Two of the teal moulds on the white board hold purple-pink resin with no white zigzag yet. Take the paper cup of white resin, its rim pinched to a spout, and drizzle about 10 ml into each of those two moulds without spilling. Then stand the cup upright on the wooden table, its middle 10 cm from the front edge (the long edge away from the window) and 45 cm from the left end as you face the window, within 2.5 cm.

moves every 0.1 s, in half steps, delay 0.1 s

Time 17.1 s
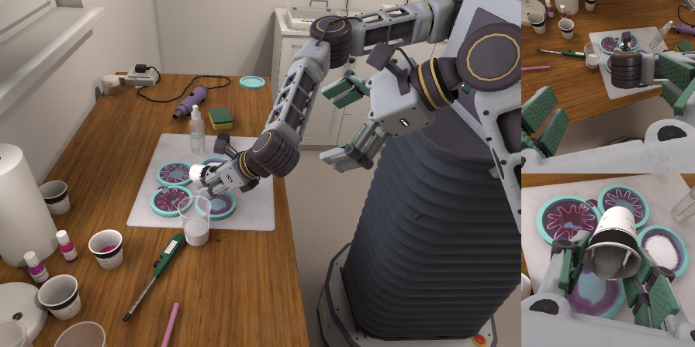C539 R477642414440569540556501583053e549576481 L531574370433566534509461592112e615607297

R498496490501500503500
R502496496
R506498502501500503500
R509496510
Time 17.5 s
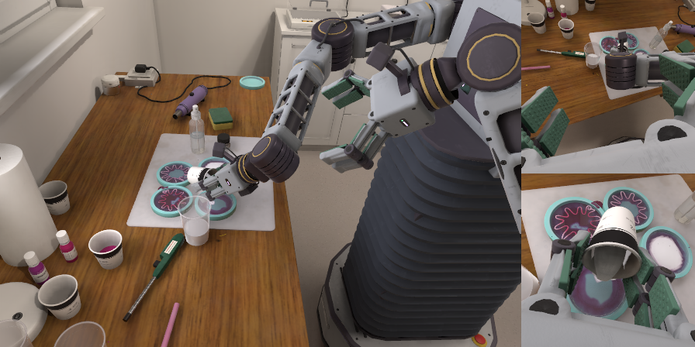C539 R477642412439568541556501583053e550577479 L531574370433566534509461592112e615607297

R514496514
R514496514501500503500
R514498512
R511496511
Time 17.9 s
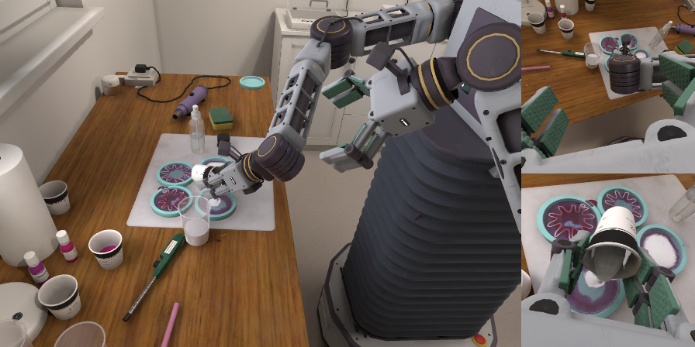C539 R479642415438567541556501583053e549576482 L531574370433566534509461592112e615607297

R506496507
R503496499501500503500
R499498491
R497498486
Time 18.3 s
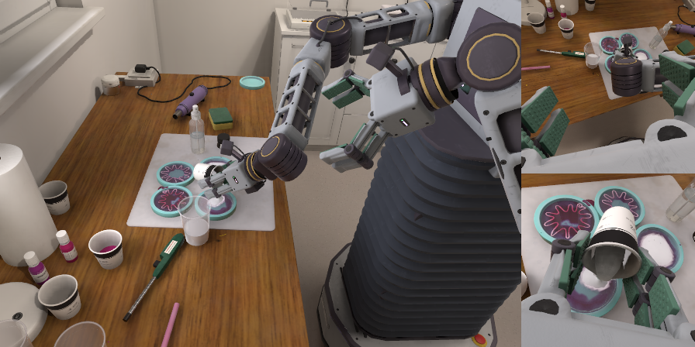C539 R479642414437566542556501583053e549576481 L531574370433566534509461592112e615607297

R495496485502502501500
R495496487501500503500
R496496490501500503500
R501496498501500503500
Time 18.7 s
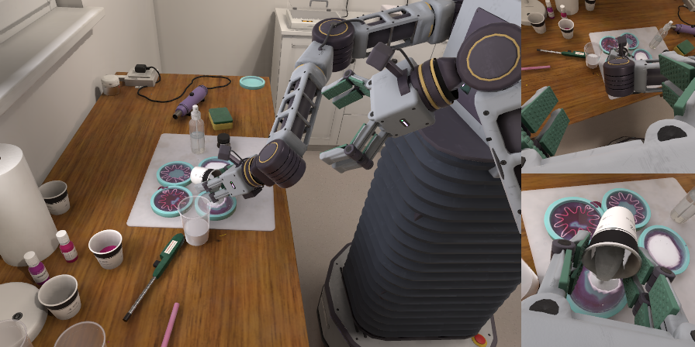C539 R478642411437565543557500582053e550577477 L531574370433566534509461592112e615607297

R506496502
R510496508501500503500e498488499
R512496513500500500500e496484505
R506496511493500491500
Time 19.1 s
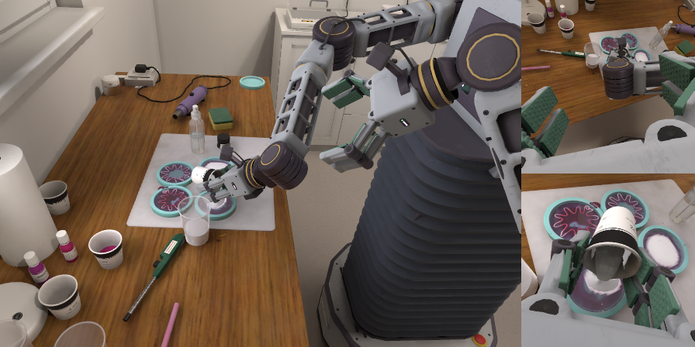C539 R479642412436564543557500583053e549575478 L531574370433566534509461592112e615607297

R500498506485500479500
R495500507481500473500
R498500506481500473500
R498496506481500473500
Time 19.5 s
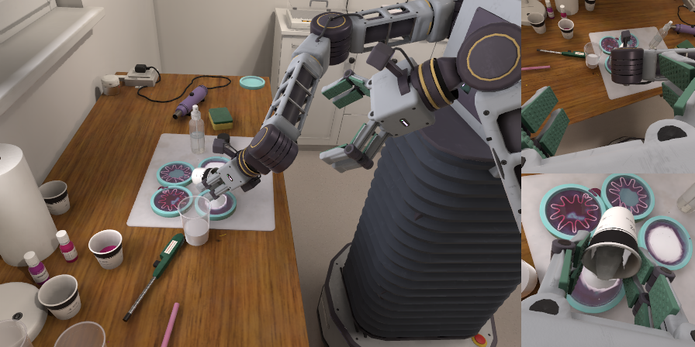C539 R479643413449579534557500582053e548574483 L531574370433566534509461592112e615607297

R498492504482500475500
R498492504489500485500
hold
R503496503498500499500
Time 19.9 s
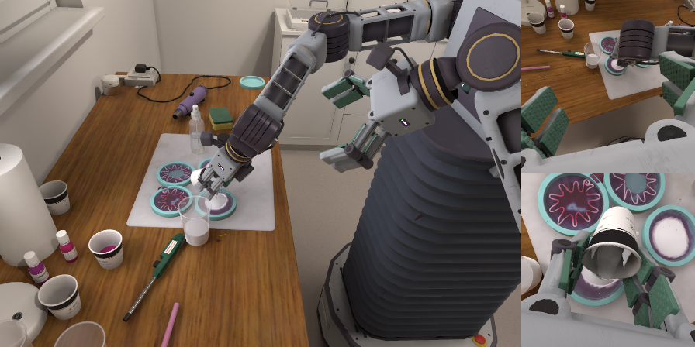C539 R478642413459587527557500582053e548574486 L531574370433566534509461592112e615607297

hold
hold
hold
hold
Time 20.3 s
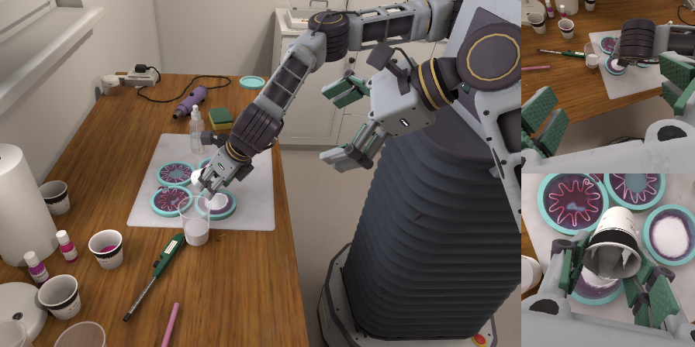C539 R478642414459587527557501582053e548574486 L531574370433566534509461592112e615607297

hold
R501498503
hold
R501496503
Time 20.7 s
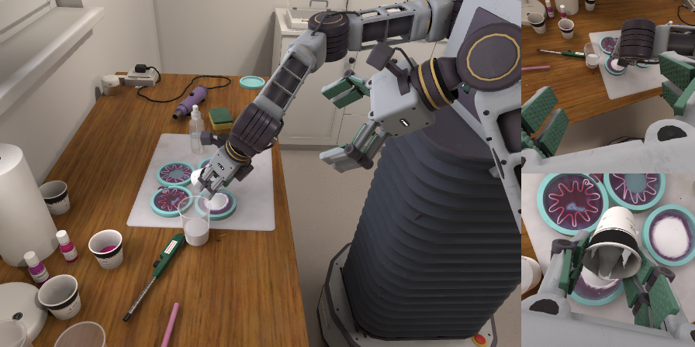C539 R478642414459587527557501582053e548574486 L531574370433566534509461592112e615607297

hold
hold
hold
hold
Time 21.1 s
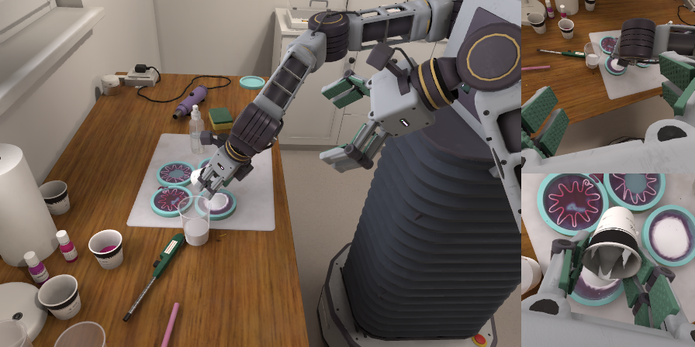C539 R478642414459587527557501582053e548574486 L531574370433566534509461592112e615607297

hold
hold
hold
R507490499499502497500
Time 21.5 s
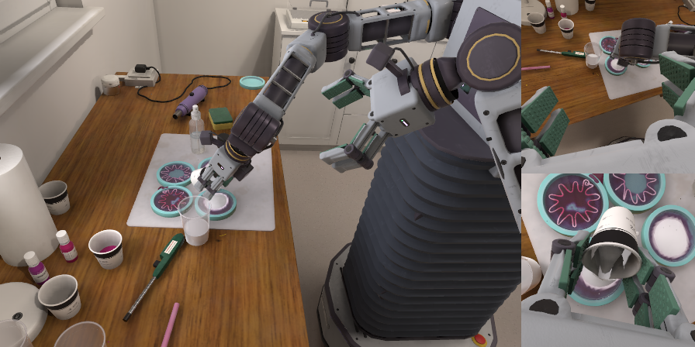C539 R478642414459587527557501582053e548574486 L531574370433566534509461592112e615607297

R513480495497506492500
R521466487492512488500
R528456479485518483500
R532456470482522480500
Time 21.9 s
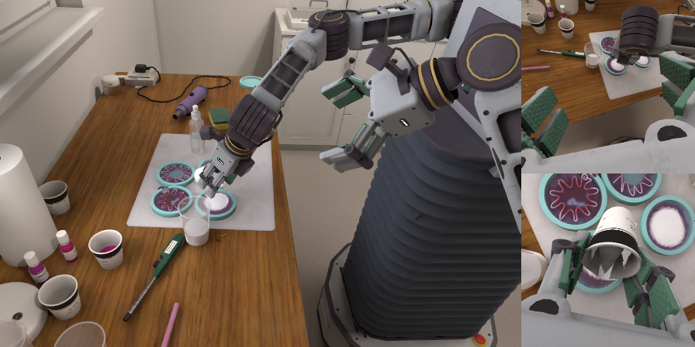C539 R482636411469592524563501577053e548572485 L531574370433566534509461592112e615607297

R533458462482522480500
R533464457482520482500
R534468455482520482500
R533474451479522483500
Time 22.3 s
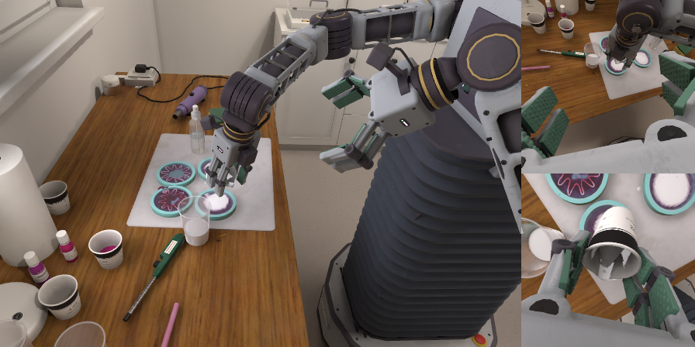C539 R489628401487598515575500566053e549571480 L531574370433566534509461592112e615607297

R531478446479522483500
R528482442478520485500
R528486438477520486500
R528490438477522486500
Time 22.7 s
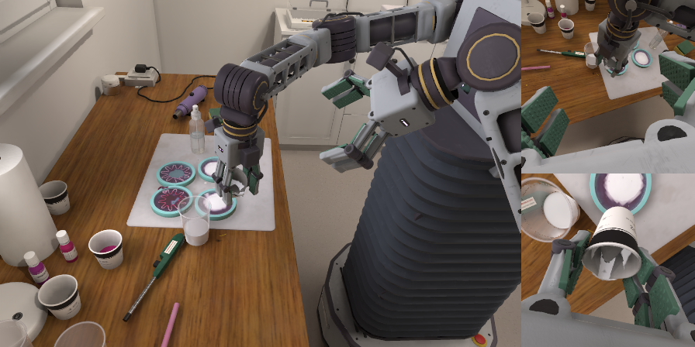C539 R495625388500600500585500553053e550572473 L531574370433566534509461592112e615607297

R527494435475522487500
R523498434474520489500
R520502435474520489500
R519508434473522491500
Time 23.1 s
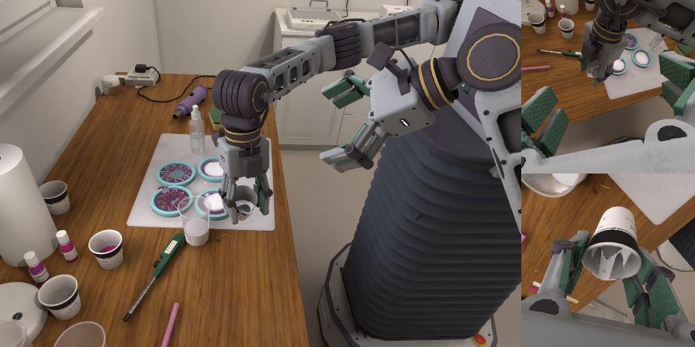C539 R499625373508598481592500539053e552575467 L531574370433566534509461592112e615607297

R519510434473522491500
R516514435473520493500
R513520438474520496500e517536481
R510526444474522496500
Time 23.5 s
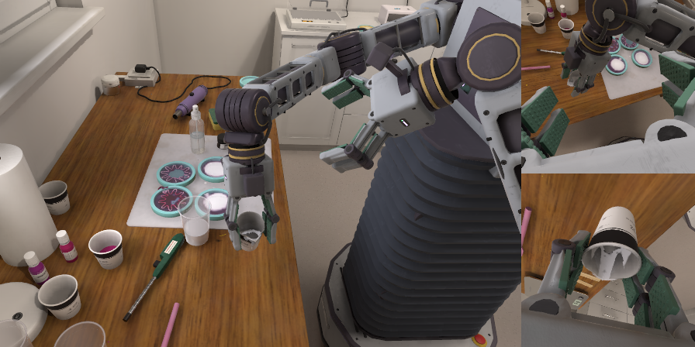C539 R502629359510592461597500524053e555582464 L531574370433566534509461592112e615607297

R511530446474520496500
R508540456481514499500
R506550466491506501500
R505550478
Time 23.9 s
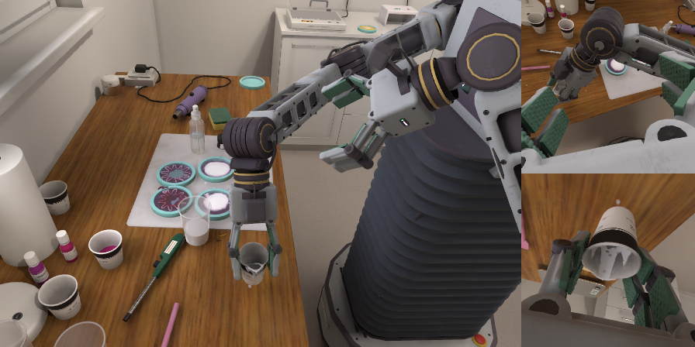C539 R504638348507585448599499513053e559588460 L531574370433566534509461592112e615607297

R504540491
R502528501
R500514504
R502504505
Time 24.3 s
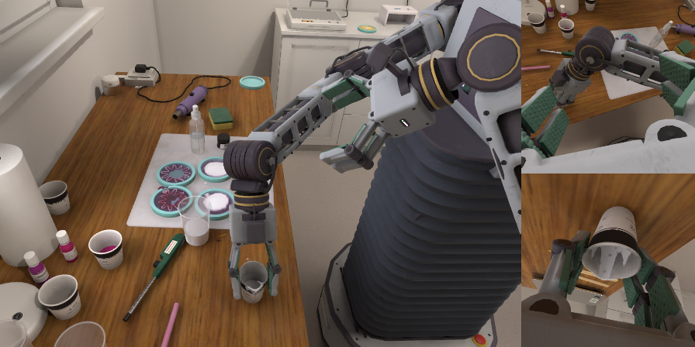C539 R504645347507585448599500513053e561589457 L531574370433566534509461592112e615607297

R503500503
hold
hold
hold
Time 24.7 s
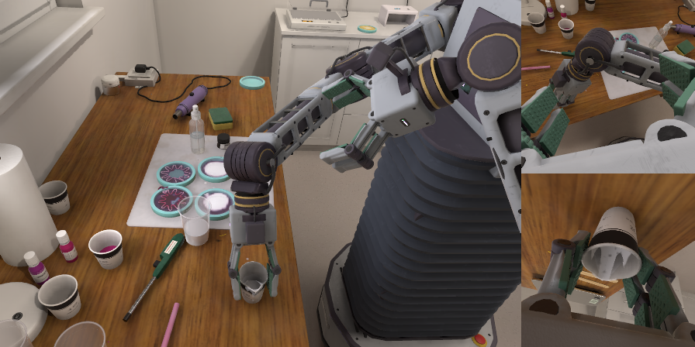C539 R504645347507585448599500513053e561589457 L531574370433566534509461592112e615607297

hold
hold
R503498503500500500531
hold
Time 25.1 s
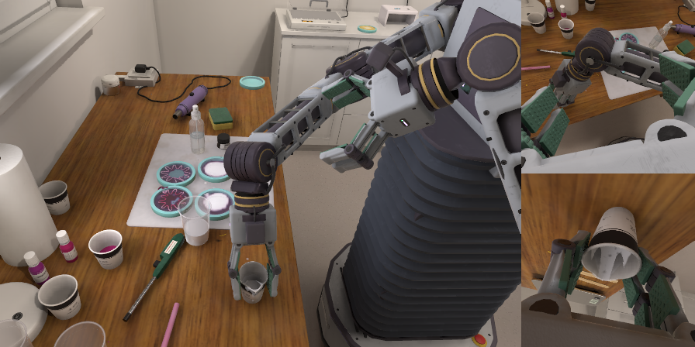C539 R504645347507585448599500513053e561589457 L531574370433566534509461592112e615607297

hold
hold
hold
hold
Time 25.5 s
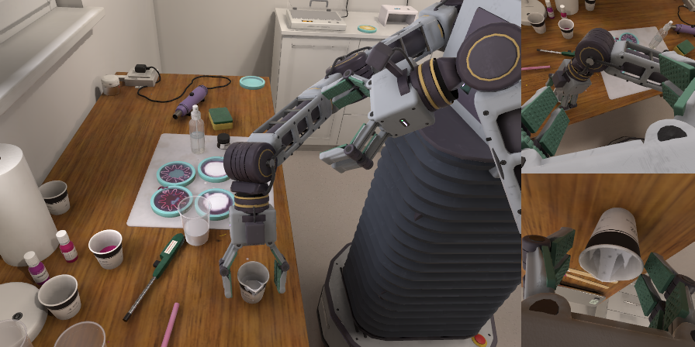C539 R504646347507585448599500513084e561589457 L531574370433566534509461592112e615607297

R501494503
R501484507
R502470512
R501450520
